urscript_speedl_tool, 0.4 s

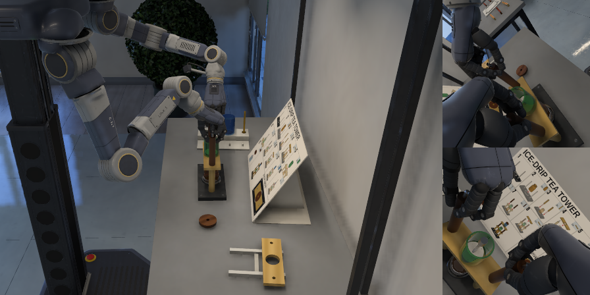R -22 715 1289, 0 100 1, 93 0 37, 6, tips 19 38 123, 23 50 124, 7 67 127, -11 43 56, -22 42 51. L -27 721 1424, 0 100 -1, 1 1 100, 8, tips 24 -37 123, 24 -57 125, 6 -62 125, -10 -43 56, -22 -42 51. Base. Camera 939, 1 50 87, 100 -2 0

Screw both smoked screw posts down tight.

speedl(in_tool([-0.003, 0.000, -0.048, 0.00, 0.00, 0.00]), a=5) # right
rq_move(188) # right
set_thumb([-0.006, -0.033, 0.003]) # right
set_index([0.002, 0.045, 0.004]) # right
set_middle([0.001, 0.029, -0.003]) # right
set_ring([0.001, -0.001, 0.008]) # right
set_little([-0.001, 0.000, 0.005]) # right
speedl(in_tool([-0.001, 0.000, -0.045, 0.00, 0.00, 0.00]), a=5) # left
rq_move(182) # left
set_thumb([-0.008, 0.035, 0.003]) # left
set_index([0.001, -0.040, 0.002]) # left
set_middle([0.001, -0.033, 0.001]) # left
set_ring([0.001, 0.003, 0.005]) # left
set_little([-0.001, 0.001, 0.003]) # left
set_base([0.000, 0.000, 0.000])
